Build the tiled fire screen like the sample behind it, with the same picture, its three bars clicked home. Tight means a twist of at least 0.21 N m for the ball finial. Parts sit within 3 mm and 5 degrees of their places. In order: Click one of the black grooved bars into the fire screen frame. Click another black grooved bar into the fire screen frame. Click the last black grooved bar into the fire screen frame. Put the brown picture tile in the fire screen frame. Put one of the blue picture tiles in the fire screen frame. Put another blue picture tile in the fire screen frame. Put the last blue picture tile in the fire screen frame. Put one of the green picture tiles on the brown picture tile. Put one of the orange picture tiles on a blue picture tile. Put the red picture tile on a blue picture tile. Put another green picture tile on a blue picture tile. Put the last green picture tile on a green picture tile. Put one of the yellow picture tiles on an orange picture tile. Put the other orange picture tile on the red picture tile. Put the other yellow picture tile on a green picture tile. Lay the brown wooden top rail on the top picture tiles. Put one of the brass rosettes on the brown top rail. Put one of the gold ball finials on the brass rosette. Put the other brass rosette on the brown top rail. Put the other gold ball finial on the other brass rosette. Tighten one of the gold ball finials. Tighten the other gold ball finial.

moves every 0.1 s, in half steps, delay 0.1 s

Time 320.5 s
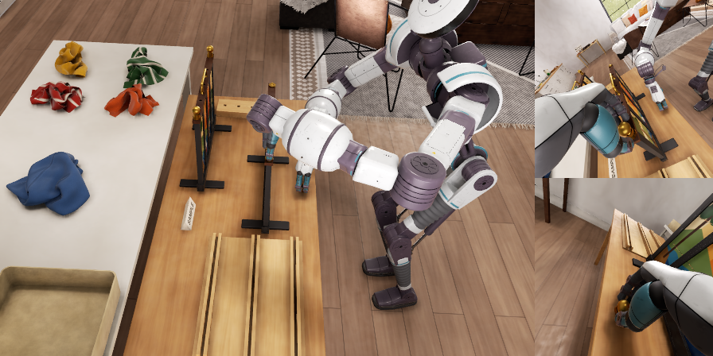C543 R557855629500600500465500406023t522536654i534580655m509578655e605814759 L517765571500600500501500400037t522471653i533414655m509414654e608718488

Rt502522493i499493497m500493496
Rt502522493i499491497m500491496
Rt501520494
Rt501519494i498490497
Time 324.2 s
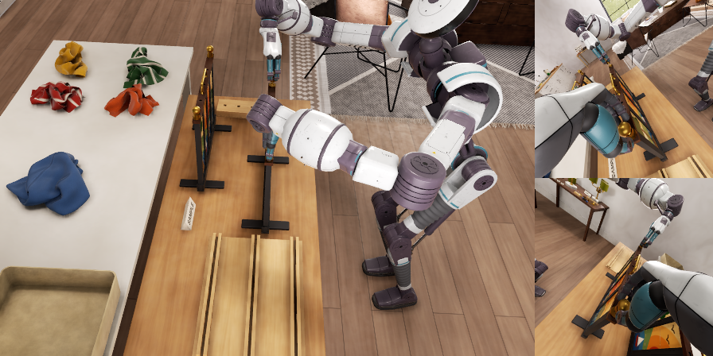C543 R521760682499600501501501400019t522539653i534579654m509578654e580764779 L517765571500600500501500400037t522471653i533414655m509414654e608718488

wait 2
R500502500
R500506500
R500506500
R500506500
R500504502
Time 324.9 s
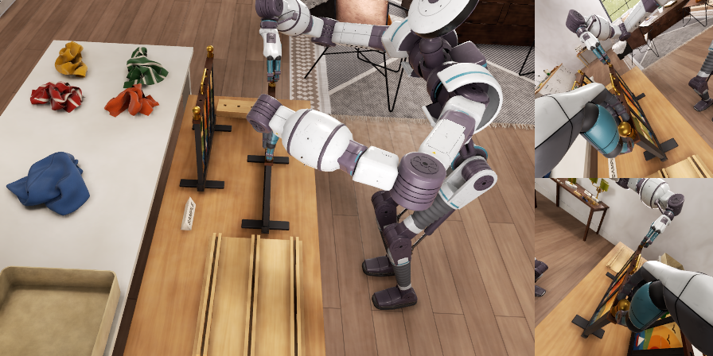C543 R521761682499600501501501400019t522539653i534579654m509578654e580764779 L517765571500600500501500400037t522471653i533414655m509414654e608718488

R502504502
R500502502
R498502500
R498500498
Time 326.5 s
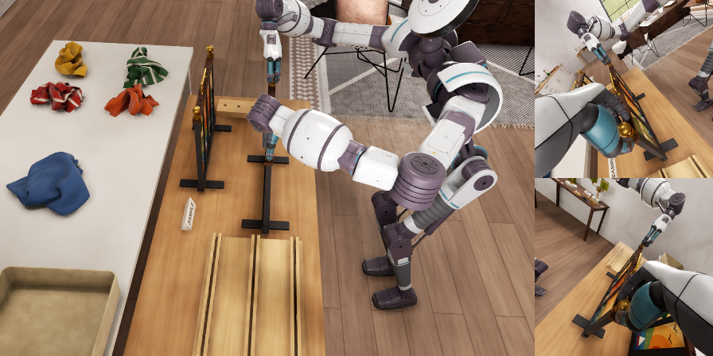C543 R521763683499600501501501400019t522539653i534579654m509578654e581765779 L517765571500600500501500400037t522471653i533414655m509414654e608718488

R500504498
hold
hold
hold
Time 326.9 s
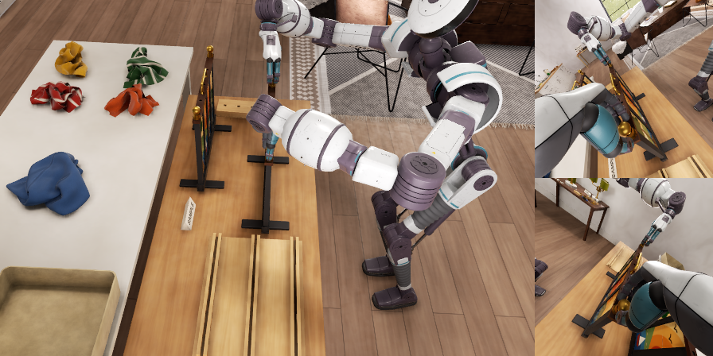C543 R521763683499600501501501400019t522539653i533579654m509578654e581765779 L517765571500600500501500400037t522471653i533414655m509414654e608718488

R502500500500520500500
R502502500500544500500
R502502500500572500500
R502502500500590500500
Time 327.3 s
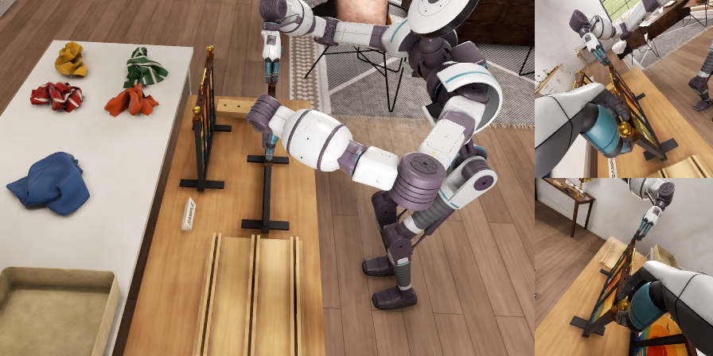C543 R521763683500600501481501402019t521539653i533579654m509578654e584764781 L517765571500600500501500400037t522471653i533414655m509414654e608718488

R502502500500600500500
R500502500500602500500
R500502500500604502500
R500502500502604502500
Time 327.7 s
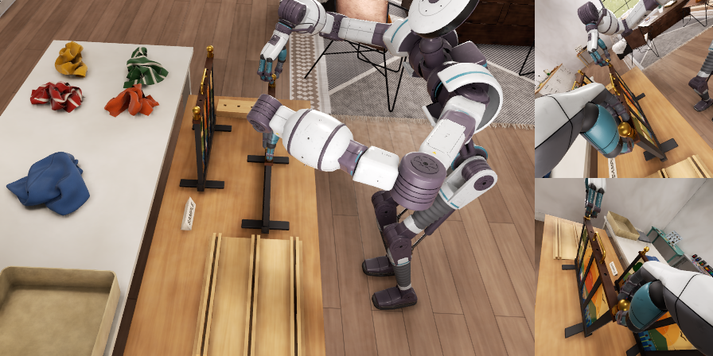C543 R522763683501600501424502435019t522539653i533579654m509578654e590761787 L517765571500600500501500400037t522471653i533414655m509414654e608718488

R500502500502602502500
R500502500502598500500
R500502502502578500500
R498502502502556500500
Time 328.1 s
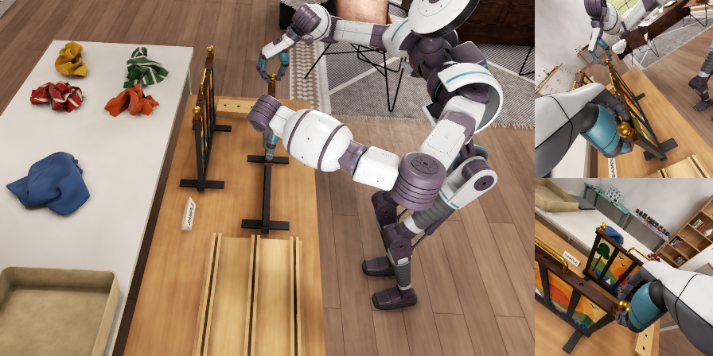C543 R522763682501600499400501498019t522539653i534579654m509578654e583762782 L517765571500600500501500400037t522471653i533414655m509414654e608718488

R498502502502544500500e467490470
R498502502502540498500e470454487
R498502502502540498500e475412504
R500502502502538498500e480388513
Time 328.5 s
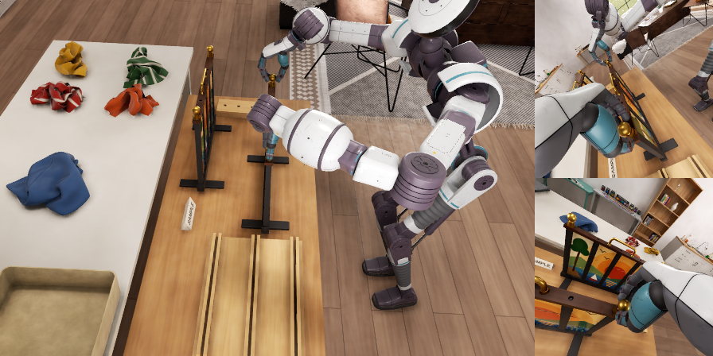C543 R522764682500600499404501529019t522539653i534579654m509577653e575759775 L517765571500600500501500400037t522471653i533414655m509414654e608718488

R500502502502538500500e482380509
R498502502500538498500e484384501
R497502504500540498500e483390491
R499502504500540498500e486394487
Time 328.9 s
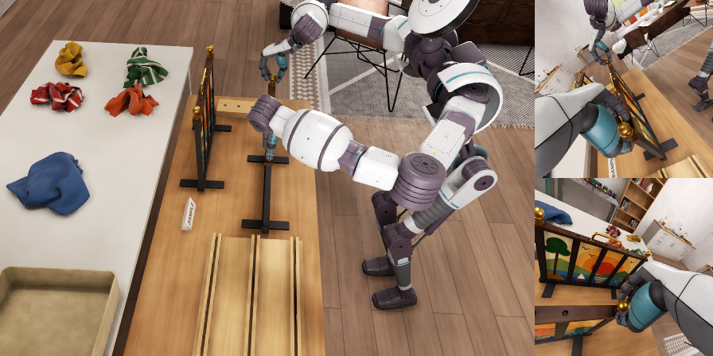C543 R522764682500600499415501553019t522539653i533578654m509577653e571737777 L517764571500600500501500400037t522471653i533414655m509414654e608718488

R500502502500544498500e484392477
R500502502500548498500e485388471
R499498504500538498500e488412474
R499496504500520498500e496450485
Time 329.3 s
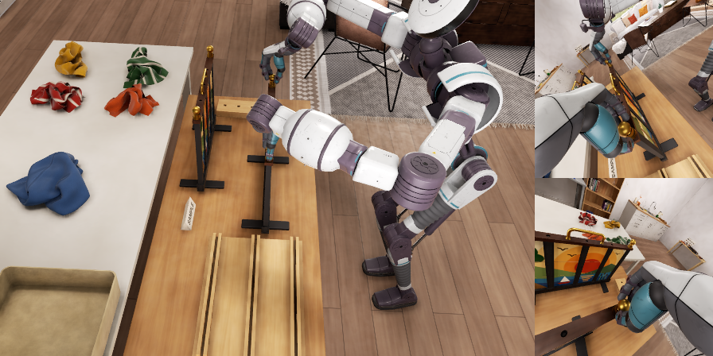C543 R522764682500600499436501577019t522538653i533578654m509577653e568716772 L517765571500600500501500400037t522471653i533414655m509414654e608718488

R499496504
hold
hold
R499496504
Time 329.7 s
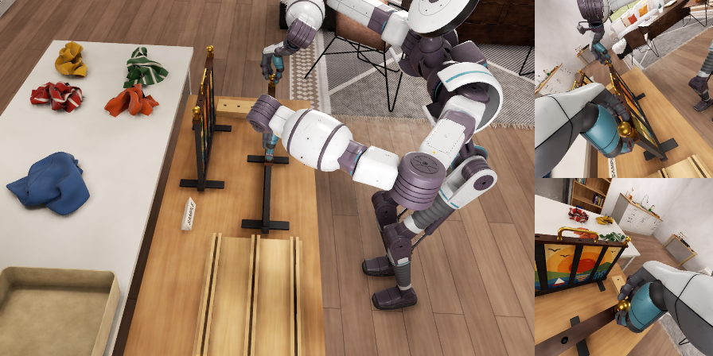C543 R522764682501600499439501580019t522538653i533578654m509577654e567709770 L517765571500600500501500400037t522471653i533414655m509414654e608717488

hold
Rt501513497i499494499m499495499e504492501
R500498502500498502500t500503500i500499500m500499500e506484503
R500500502500490502500t500500499i500501500m500501500e511472504
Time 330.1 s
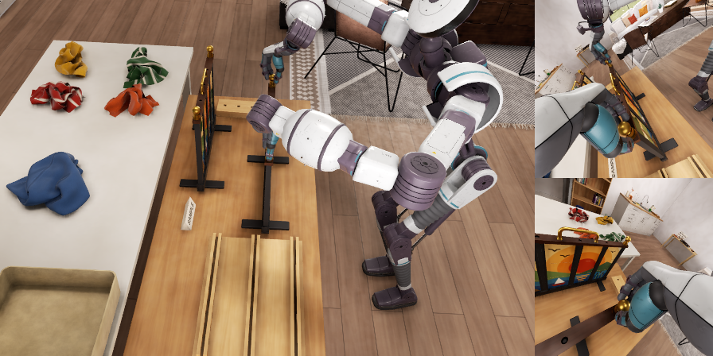C543 R522764682501600499439501580020t522537653i534578654m509577654e567709770 L517765571500600500501500400037t522471653i533414655m509414654e608717488

R502500502500472500500t500500499e527462521
R502498502500446500500i500501500m500501500e548462543
R502498502500416500500t499500500i500502500m500502500
R502500502500394500500t500498500i500504500m500504500e584522589 Lt500499500
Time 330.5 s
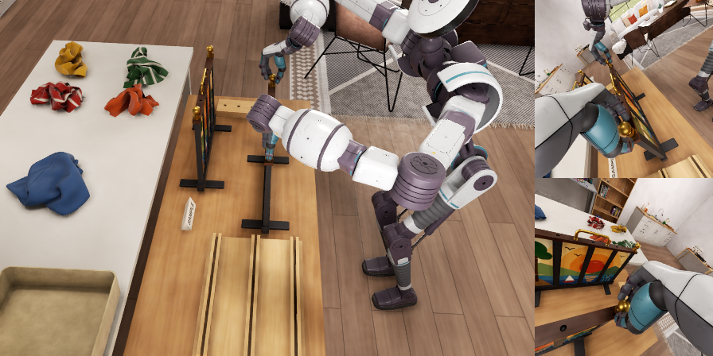C543 R522764682500600500422500562024t522535653i534580654m509579654e572702774 L517765571500600500501500400037t522471653i533414655m509414654e608717488

R499498504498388500500t500497500m500504500 L500498502498498500500t500495499i500502500m500502500
R500498502498392500500t500497500m500504500e593526585 L500500502498494500500t500498500
R500498502496398499500 L500500500498482500500t500495499m500502499
R500496500496404501500t499499500 L500500498500470500500t500501500m501500500
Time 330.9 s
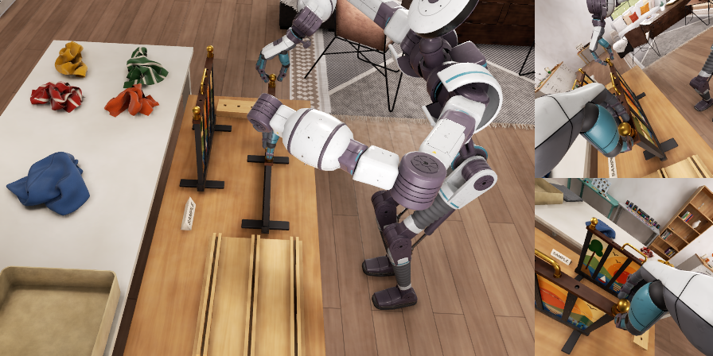C543 R522764682501600501400501494030t522533653i534583654m509583654e588707790 L517765572500600499504499400032t522468653i533416655m509415654e609718488

R498498500496410501500i500501500e552526539 L501500496500456500500e536490482
R498500500496414501500 L502500498500442500500m500499500
R498498502496418499500t500499500m500501500 L502498500500430502500
R498500502498420500500 L502502498502424502500e553482476
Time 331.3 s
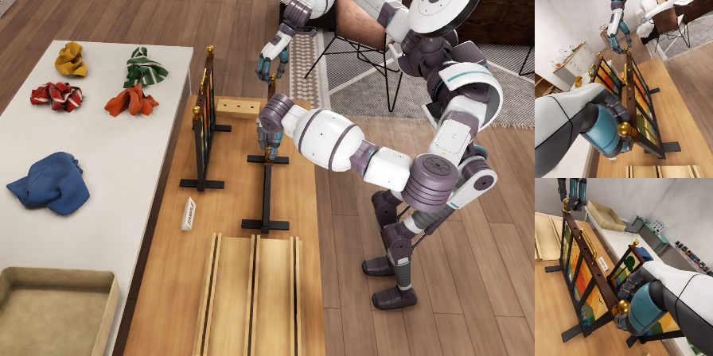C543 R522764682500600501422501437032t521532653i534584654m509584654e598711797 L517764571501600499537499407033t522469653i533416654m509415654e615716485

R498498500498420500500 L500500498502422502500
R496498497498422500500 L500498500502424502500
R498502500498422500500 L502502500500424502500
R496500499498420500500 L502500500500422502500e510480500
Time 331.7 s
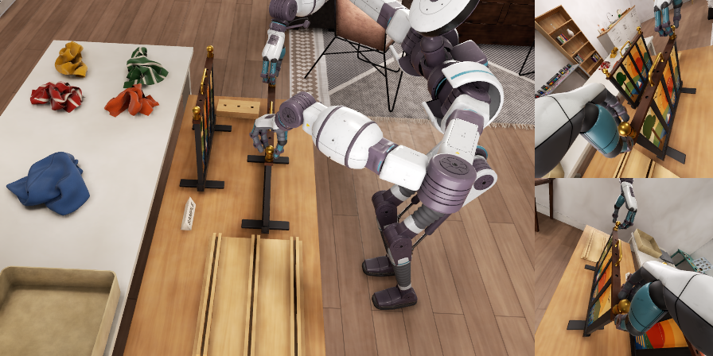C543 R522764682500600501465501406033t521531653i534584654m509585654e597713797 L517764571501600500579499438033t522469653i533416654m509415654e623712481

R496500499498420498500e449506465 L502500500500422502500e495488505
R498500498500418498500 L502500500500420502500e476516508
R497496495500410500500 L500498500498412502500
R499500496500400500500 L500502500498402500500
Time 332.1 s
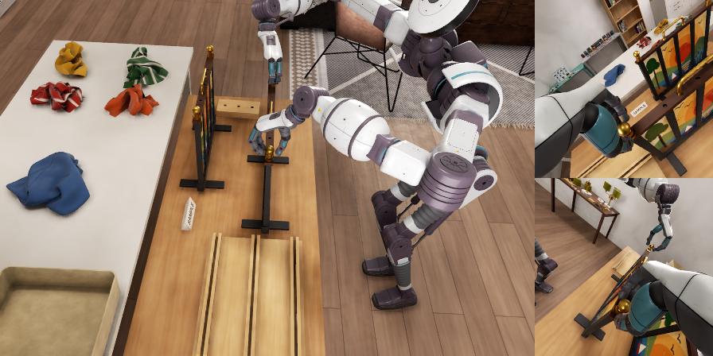C543 R522763683499600501519501402033t521531653i534584654m509585654e588715791 L518764571500600501599500488033t522469653i533416654m509415654e623711481

R496502497500392498500t500503500i500497500m500496500e417502425 L498500502498394500500t500496500i500504500m500503500e409538544
R496500497500388498500t500507500i500494500m500493500 L500500502498390500500t500493500i500508500m500507500
R497500495502402498500t500510500i500491500m500490500e430496423 L500504502498404500500t500490500i500505500m500510500
R499498496502424498500t500502500i500501500m499500500 L498496500496424499500t500497500i500505500m500504500
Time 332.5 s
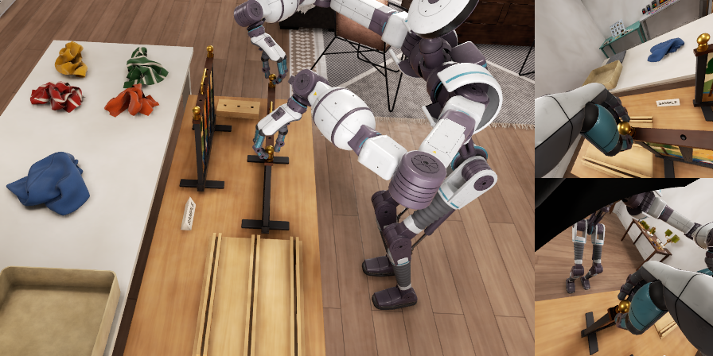C543 R521764682499600499580500440024t521536653i534580654m509580654e573716778 L518765571500600502582499557024t521465653i534421655m509420654e608717488

R502498498502454498500t501507498i499499499m500499498 L502498500496456499500t501502500i500499500m500504501
R502500498502482500500t501514495i499495498m500496497 Lt502493498i500503499m500501499
R502500498502512500500t501518494i499493498m500493497e507492507 L500500500496514499500t502485496i499506498m500505498
R502498498500538500500t500518494i499492498m499492497 L500498500498538498500t502483496i499508498
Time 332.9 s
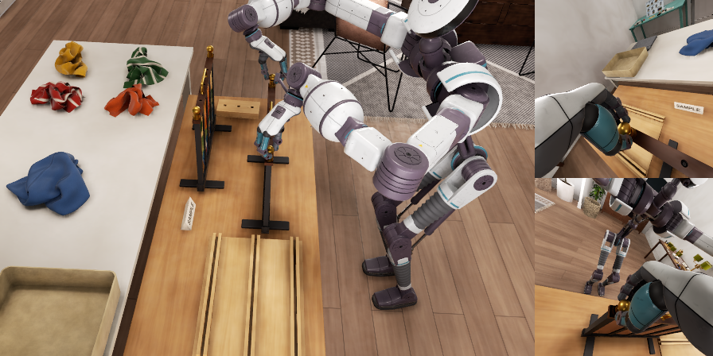C543 R521764682499600500593501463020t523538652i533579654m509579653e566716770 L518765571499600501565500576021t520465653i534422654m509424654e599716495

R504496501500568500500 L500498498500568500500t502483496m500505498e559502461
R504498501500596502500t501517495 L500498498500594500500t502481495i499508498m499506498
R502496500500608502500m500493498e578500580 L501496496500606500500t503479494i499509497m499507497e595514443
R502496498498606502500 L501498496502604500500e587512452
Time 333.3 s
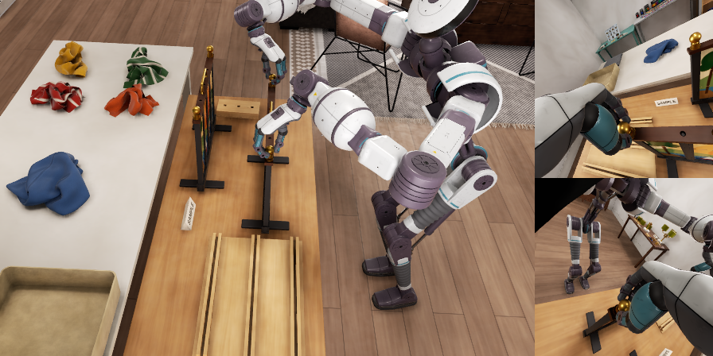C543 R521764683500600502562502422019t521539652i533578653m508578653e573716778 L518765571501600499594500535019t520463653i534423654m509424654e608717488

R500496498496600501500e578494568 L498498498502598500500t502479494i498511497m500509497
R502496500496594501500 L498498498504592501500
R500496500498588502500 L498496498504586501500
R500496500498584502500t502518495i499492498m500492497e556494538 L498498498504582501500
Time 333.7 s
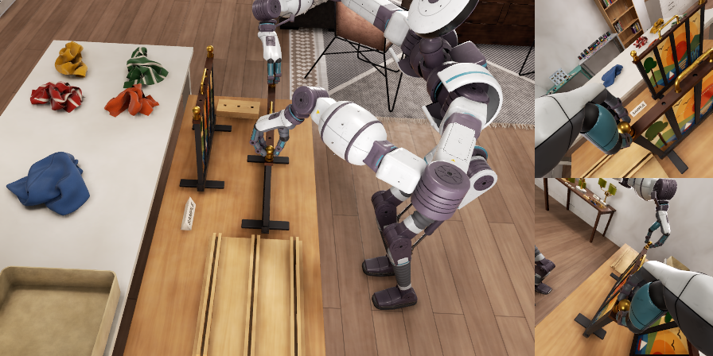C543 R522764683501600502500502400019t521539652i533578654m509578653e588715791 L517765571501600499595499470018t521462653i534423655m509425654e621719481

R500496500498582502500 L498498500502580500500
R500496500498580502500 L498498500502578500500e485512506
R500496500500578502500e530484517 L498498500500578500500
R500498500500578502500 L498498500500578498500
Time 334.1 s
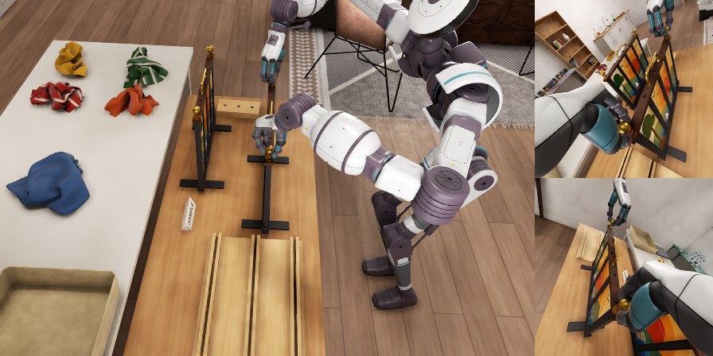C543 R522764682501600500447501415018t521539652i534578654m509578654e598714797 L517765571500600499566500425018t521462653i534423655m509425654e622722481

R500498500500580502500 L498498500500578498500
R500498500500582502500 L498498500500580498500
R500498500502586500500 L498498502498584498500e429510539
R498498500502590500500 L498498502498588498500
